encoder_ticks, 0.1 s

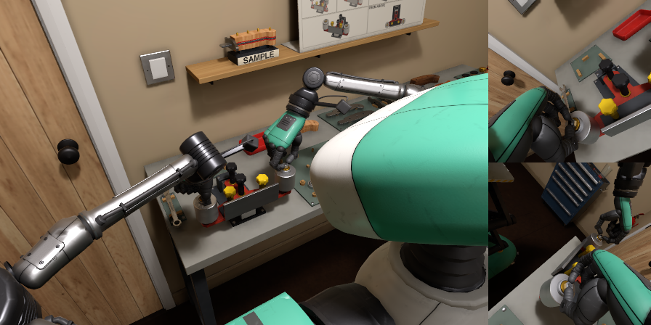R joints 107 46 -90 94 127 -75 -59, 475 -86 134, 1 1 -100, -25 97 0, 2, tips 18 34 106, 18 58 109, 7 45 63, -10 42 56, -22 42 51. L joints 123 56 -102 127 70 -78 77, 476 137 134, 0 -1 -100, -100 -5 0, 1, tips 16 -35 106, 18 -58 107, 6 -44 67, -10 -41 60, -22 -40 54. Torso joints 220. Base. Camera -24 262 627, 71 -34 -62, -46 -88 -5
3271,2568,1028,3117,3497,1194,1379,2,18,34,106,18,58,109,7,45,63,-10,42,56,-22,42,51,3447,2682,891,3491,2843,1161,2922,1,16,-35,106,18,-58,107,6,-44,67,-10,-41,60,-22,-40,54,220,0,0,2048

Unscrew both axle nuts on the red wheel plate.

3273,2559,1023,3105,3507,1183,1358,3,17,33,106,19,59,109,7,44,64,-10,41,57,-22,41,52,3456,2667,878,3486,2841,1151,2949,3,17,-34,106,18,-60,107,6,-44,68,-10,-42,60,-22,-40,55,220,0,0,2048
